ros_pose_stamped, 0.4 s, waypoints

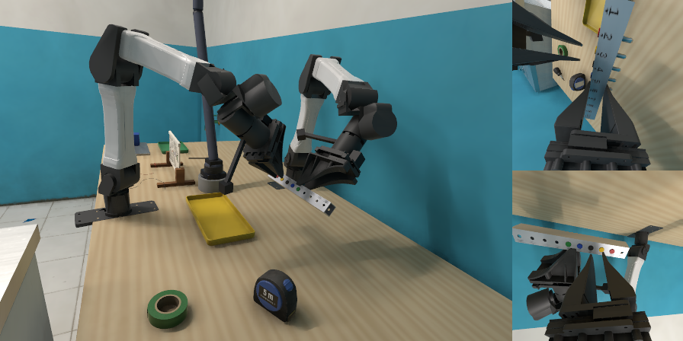R 327 17 163, -7 81 -59, -93 -27 -26, 17. L 369 65 147, 8 -66 -74, -5 74 -67, 25. Camera 828 -361 384, -80 51 -33, 51 85 8
right_pose: {position: {x: 0.3272, y: 0.0170, z: 0.1627}, orientation: {x: -0.745, y: 0.488, z: 0.279, w: 0.358}}
right_gripper: {position: 0.0167}
left_pose: {position: {x: 0.3688, y: 0.0649, z: 0.1466}, orientation: {x: -0.037, y: 0.933, z: -0.356, w: 0.028}}
left_gripper: {position: 0.0245}

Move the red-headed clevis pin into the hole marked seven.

right_pose: {position: {x: 0.3008, y: 0.0290, z: 0.1549}, orientation: {x: -0.718, y: 0.528, z: 0.296, w: 0.344}}
left_pose: {position: {x: 0.3688, y: 0.0650, z: 0.1469}, orientation: {x: -0.037, y: 0.933, z: -0.356, w: 0.028}}
left_gripper: {position: 0.0150}
